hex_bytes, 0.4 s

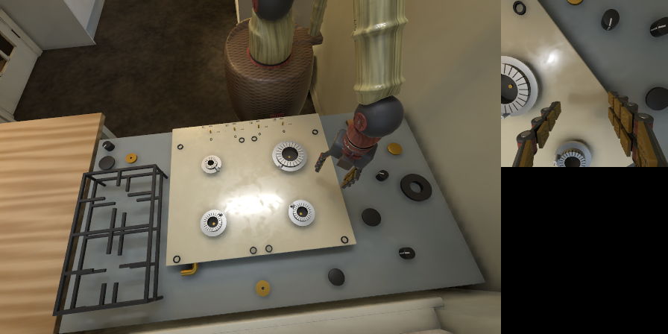R 226 631 270, -1 100 0, 87 1 -48, 75. Base. Camera 747, -3 91 42, 100 4 0

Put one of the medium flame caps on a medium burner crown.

71CC4C8C27F880038A6F3800800800
